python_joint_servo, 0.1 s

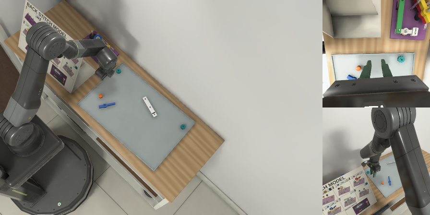R joints -2 47 87 13 47 -103, 553 -7 934, -2 16 -99, 99 11 0, 28. Torso joints 539. Base. Camera 96 -619 2376, 35 18 -92, 67 -73 11
arm.servo_j([-0.041, 0.813, 1.523, 0.226, 0.827, -1.793])
arm.gripper.move(0.028)
torso.move(0.539)
base.move(0.000, 0.000, 0.000)

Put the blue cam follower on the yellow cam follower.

arm.servo_j([0.029, 0.804, 1.585, 0.233, 0.849, -2.176])
